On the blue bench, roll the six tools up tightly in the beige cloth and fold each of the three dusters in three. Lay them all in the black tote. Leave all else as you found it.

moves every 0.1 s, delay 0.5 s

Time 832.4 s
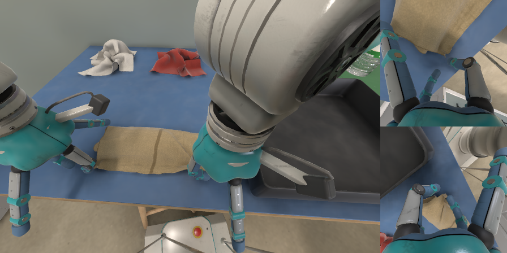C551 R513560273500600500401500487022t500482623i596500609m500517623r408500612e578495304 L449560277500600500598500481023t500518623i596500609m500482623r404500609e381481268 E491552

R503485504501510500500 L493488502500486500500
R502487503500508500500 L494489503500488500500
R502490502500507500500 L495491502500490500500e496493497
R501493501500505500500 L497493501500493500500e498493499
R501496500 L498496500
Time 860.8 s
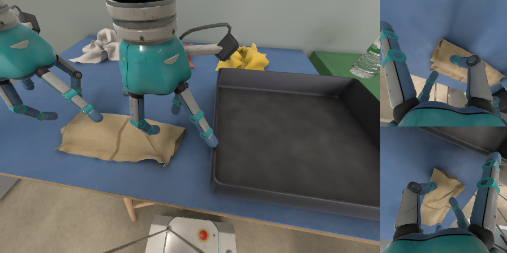C551 R496548291500600500443500418037t500475623i588500616m500525623r405500609e567486291 L446548299500600500543500590036t500525623i596500609m500475623r404500609e378489275 E506552

hold
Ri498500501r496500496 L500499499
R500501499i501500499 L500501500
R500504499i503500498 L500503500
R500507500 L500506501
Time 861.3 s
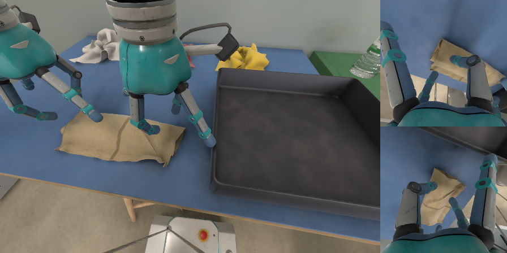C551 R496548291500600500443500418037t500475623i586500617m500525623r404500609e567486291 L446548299500600500543500590036t500525623i596500609m500475623r404500609e378489275 E506552

R500508500 L500508502
R500509500 L501508502
R500510500i503500498 L501508501
R500510500 L500509501
R500510499 L500509500
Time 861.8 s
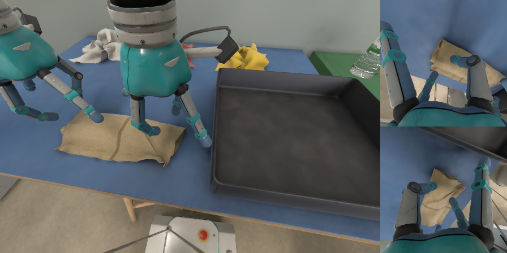C551 R496549291500600500443500418037t500475623i581500620m500525623r402500607e567487290 L446549299500600500543500590036t500525623i596500609m500475623r404500609e378490275 E506552

R500509499 L500508499
R500507499 L500507499
R500505500 L500505500
R500504500 L500503500
Lt500498500m500504499
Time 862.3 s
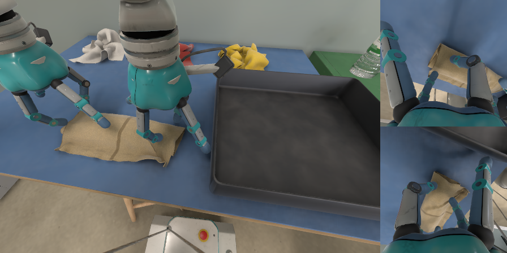C551 R496555291500600500443500418037t500475623i582500620m500525623r402500607e567490289 L446554300500600500543500590036t500525623i596500609m500475623r404500609e379493274 E506552

Lt500494498i498500502m500510496r504500503
Lt500490496i495500504m500515494r505500504
Lt500493497i493500506m500510496r505500504
Lt500498500m500503500r505500504
Lt500502502i495500504m500497502r505500504
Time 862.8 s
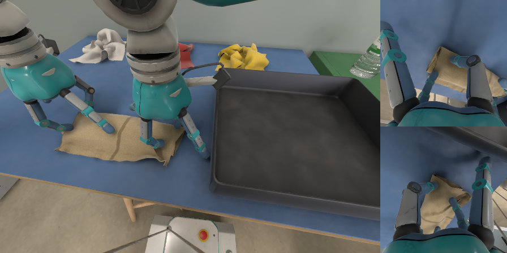C551 R496559291500600500444500417037t500475623i582500620m500525623r402500607e567492289 L446558301500600500543500590036t500525623i596500609m500475623r404500609e379495274 E506552

L500499499i498500502m500496503r505500504
Li500500499r506500504
Lt500501501i502500498m500497502r504500503
Li504500497r502500501
Lt500501501i506500496r500500499
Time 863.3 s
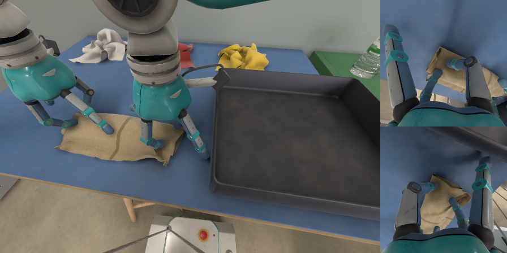C551 R496559291500600500444500417037t500475623i582500620m500525623r402500607e567492289 L446558300500600500543500590016t500517620i590500614m500487619r409500613e379495274 E506552

Lt500506501i507500494m500492501r494500494
Li507500494r492500493
Li507500494m500494501
Li507500494
Li506500494
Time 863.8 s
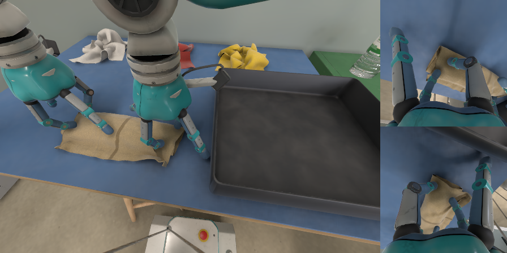C551 R496559291500600500444500417037t500475623i582500620m500525623r402500607e567492289 L446558300501600500543500590023t500519622i588500615m500483622r410500614e379495274 E506552

hold
hold
Li504500496
hold
hold
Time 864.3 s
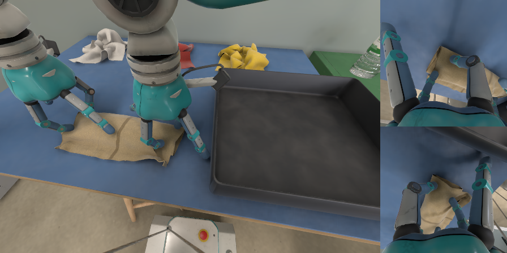C551 R496559291500600500444500417037t500475623i582500620m500525623r402500607e567492289 L446558300500600500543500590036t500525623i596500608m500476623r403500607e379495274 E506552

R500501499 L500501500i502500498
R500503499 L500503500
R500505499 L500504499
R500504499 L500504499
R500502499
hold
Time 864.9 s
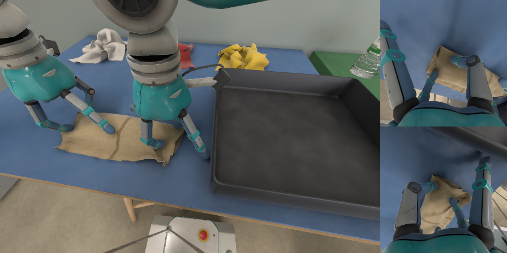C551 R496559291500600500444500417037t500475623i582500620m500525623r402500607e567492289 L446558301500600500543500590036t500525623i598500606m500476623r403500607e379495274 E506552

R500499500
hold
hold
R500500500
hold
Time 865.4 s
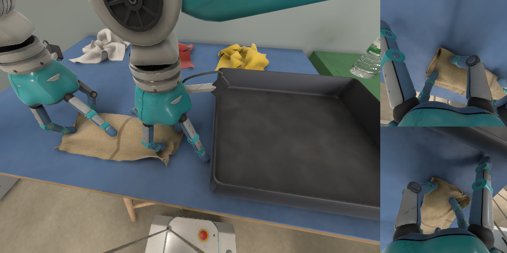C551 R496562291500600500444500417036t500475623i582500620m500525623r402500607e566493288 L446560300501600500543500590036t500525623i598500607m500476623r402500606e380496274 E506552

R500500499
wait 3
Rt500515501m500491501
Rt500517499m500490500
Rt500520497m500489500
Rt500513496m500487497
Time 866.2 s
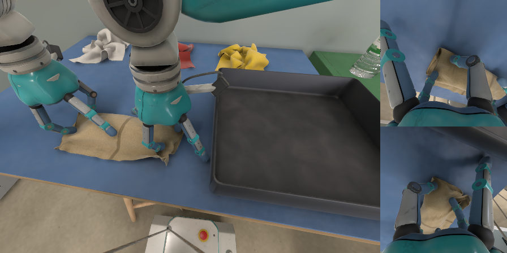C551 R496562291500600500444500417036t500475623i582500620m500525623r402500607e566493288 L446560300501600500543500590036t500525623i598500607m500476623r402500606e379496274 E506552

Rt500508497m500486496
Rm500486495
hold
hold
hold
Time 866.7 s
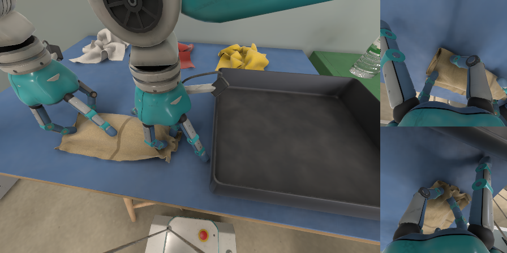C551 R496562291500600500444500417006t500496621i582500620m500515624r402500607e566493288 L446560300501600500543500590036t500525623i598500607m500476623r402500606e380496274 E506552

hold
hold
hold
Lt500490500m500510500
Lt500482499
